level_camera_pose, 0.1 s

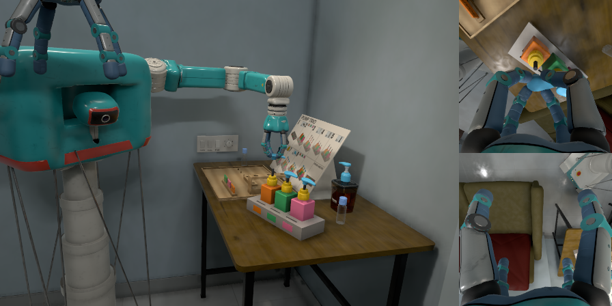R -193 6 410, 0 100 0, 54 0 84, 126, tips 0 -73 123, 72 0 123, 0 72 123, -72 0 123. L 154 266 1018, 0 100 0, 87 0 49, 21, tips 0 18 123, 15 0 122, 0 -16 123, -20 0 123. Base. Camera 1222, 1 26 97, 100 -3 0
R452502352500600500554500584126t500500500i500500500m500500500r500500500 L539566505500600500587500549021t500500500i500500500m500500500r500500500 B500500500

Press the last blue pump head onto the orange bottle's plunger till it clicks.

L539566505500600499587500549007t500491496i489501495m502514493r516501492
